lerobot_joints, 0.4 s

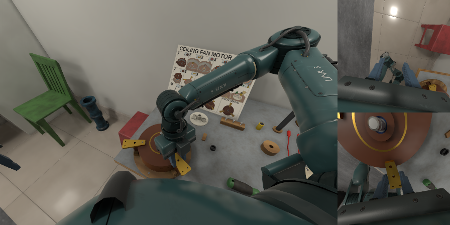R joints 100 34 -110 130 -81 76 76, 266 -112 102, -20 -6 -98, 27 -96 0, 30. L joints 132 80 -127 129 -82 89 -89, 331 328 182, 1 0 -100, 70 -71 1, 46. Torso joints 396. Base. Head -18 46. Camera 106 -25 505, 66 -22 -72, -32 -95 0
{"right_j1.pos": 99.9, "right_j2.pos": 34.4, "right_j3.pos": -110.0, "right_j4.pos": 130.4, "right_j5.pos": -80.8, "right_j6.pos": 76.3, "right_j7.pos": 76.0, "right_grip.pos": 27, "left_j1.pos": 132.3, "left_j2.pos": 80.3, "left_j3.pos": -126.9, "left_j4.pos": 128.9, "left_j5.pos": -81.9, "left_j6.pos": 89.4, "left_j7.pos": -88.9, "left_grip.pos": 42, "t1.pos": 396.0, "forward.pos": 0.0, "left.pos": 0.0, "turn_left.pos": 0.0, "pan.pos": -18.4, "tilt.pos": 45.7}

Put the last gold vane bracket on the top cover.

{"right_j1.pos": 98.2, "right_j2.pos": 34.0, "right_j3.pos": -111.3, "right_j4.pos": 129.9, "right_j5.pos": -83.2, "right_j6.pos": 75.3, "right_j7.pos": 76.1, "right_grip.pos": 1, "left_j1.pos": 132.3, "left_j2.pos": 80.3, "left_j3.pos": -126.9, "left_j4.pos": 128.9, "left_j5.pos": -81.9, "left_j6.pos": 89.4, "left_j7.pos": -88.9, "left_grip.pos": 42, "t1.pos": 396.0, "forward.pos": -0.1, "left.pos": -0.1, "turn_left.pos": 0.0, "pan.pos": -18.4, "tilt.pos": 45.7}
